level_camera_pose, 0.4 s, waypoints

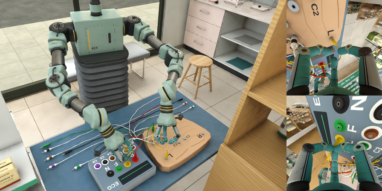R -43 831 610, 51 83 -23, -3 28 96, 1, tips 0 -9 133, 6 3 130, -8 6 134. L 139 807 684, 4 85 -52, 88 -27 -38, 22, tips 0 18 133, 15 -9 132, -18 -10 133. Base. Camera 929, 2 61 79, 100 -4 0
R489708402551583477497528596001t500500500i500500500m500500500 L535702421504585448588473462022t500500500i500500500m500500500 B500500500

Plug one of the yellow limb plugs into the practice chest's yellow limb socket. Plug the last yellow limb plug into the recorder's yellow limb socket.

R489708402551583477497528596000t500510494i493496495m512492490 L532696431496595468574481436023t500501500i502499500
